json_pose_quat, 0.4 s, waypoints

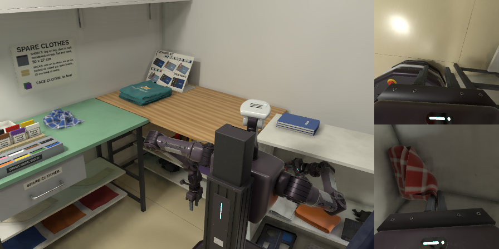R 640 2 586, 25 90 -36, -1 38 93, 4. L 152 357 402, 0 0 -100, 100 0 0, 42. Base. Camera -1070 -476 1661, 73 53 -43, 60 -80 2
{"right": {"position": [0.640, 0.002, 0.586], "rotation": [0.109, 0.066, 0.822, 0.555], "gripper": 0.004}, "left": {"position": [0.152, 0.357, 0.402], "rotation": [0.002, -0.708, -0.706, 0.001], "gripper": 0.042}, "base": [0.000, 0.000, 0.000]}

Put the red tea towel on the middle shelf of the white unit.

{"right": {"position": [0.603, -0.107, 0.508], "rotation": [0.048, 0.195, 0.867, 0.456], "gripper": 0.000}}
